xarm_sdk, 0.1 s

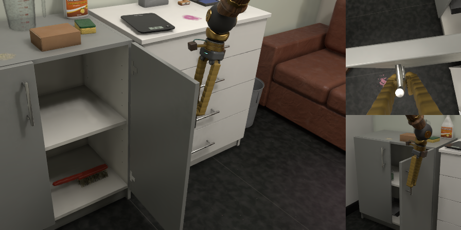R 704 532 717, -17 13 -98, 68 74 -2, 11. Camera -451 446 1392, 84 12 -52, 18 -98 7
arm.set_servo_cartesian([703.6, 532.0, 716.7, -178.9, -12.4, 137.3])
arm.set_gripper_position(64)

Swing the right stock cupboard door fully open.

arm.set_servo_cartesian([740.9, 508.6, 717.3, -179.2, -12.0, 143.8])
arm.set_gripper_position(0)
